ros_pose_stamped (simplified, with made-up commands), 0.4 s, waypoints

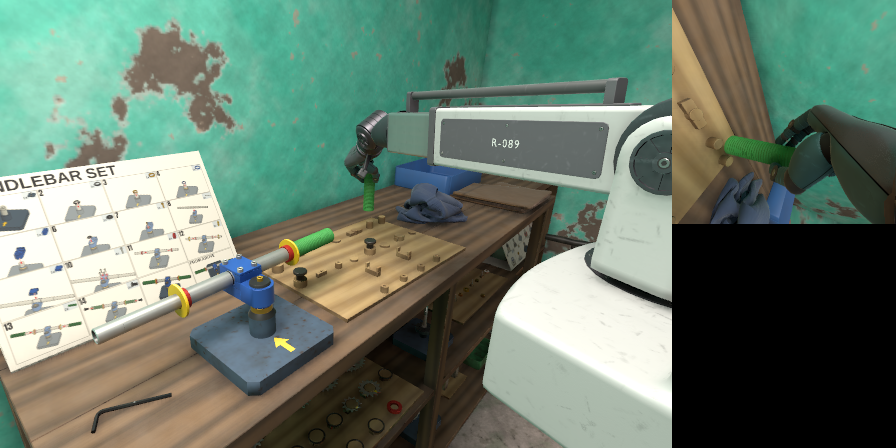R 776 -167 163, 17 -69 -70, 97 25 -1, 25, tips 15 27 121, 24 67 122, 6 67 122, -8 28 66, -17 31 57. Base. Camera -58 510 433, 77 -53 -36, -56 -83 2
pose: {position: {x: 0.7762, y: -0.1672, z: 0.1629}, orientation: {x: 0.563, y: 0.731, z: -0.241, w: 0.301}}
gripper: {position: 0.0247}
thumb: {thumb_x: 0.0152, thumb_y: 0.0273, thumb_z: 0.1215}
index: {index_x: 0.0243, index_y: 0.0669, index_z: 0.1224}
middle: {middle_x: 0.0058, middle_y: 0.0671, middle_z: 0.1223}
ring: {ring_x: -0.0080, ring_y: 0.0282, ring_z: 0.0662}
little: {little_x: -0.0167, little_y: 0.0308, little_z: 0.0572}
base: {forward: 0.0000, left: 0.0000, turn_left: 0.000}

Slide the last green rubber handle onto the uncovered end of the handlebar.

pose: {position: {x: 0.7541, y: -0.1177, z: 0.2224}, orientation: {x: 0.522, y: 0.750, z: -0.270, w: 0.303}}
gripper: {position: 0.0101}
thumb: {thumb_x: 0.0168, thumb_y: 0.0461, thumb_z: 0.1151}
index: {index_x: 0.0230, index_y: 0.0588, index_z: 0.1204}
middle: {middle_x: 0.0063, middle_y: 0.0588, middle_z: 0.1195}
ring: {ring_x: -0.0080, ring_y: 0.0283, ring_z: 0.0627}
little: {little_x: -0.0162, little_y: 0.0308, little_z: 0.0576}
base: {forward: 0.0002, left: 0.0002, turn_left: 0.000}
